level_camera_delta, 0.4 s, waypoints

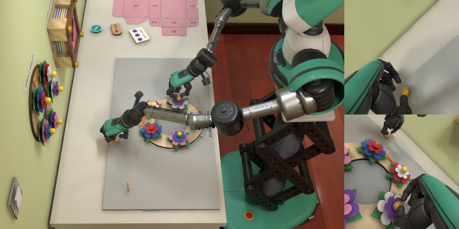R 61 1422 1276, -1 100 0, -99 -1 -14, 2, tips 17 34 107, 18 59 108, 7 43 74, -10 40 66, -21 39 59. L -187 1461 1090, 0 100 -1, 99 0 -11, 15, tips 17 -26 107, 17 -68 108, 6 -43 74, -10 -40 66, -21 -39 60. Base. Camera 1491, 2 77 64, 100 -2 0

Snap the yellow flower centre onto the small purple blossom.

R500506500499500500498t500504500i501492500m500500499r500500500l500500500 L500500500500501500501t500500500m500500499l500500500 B500500500
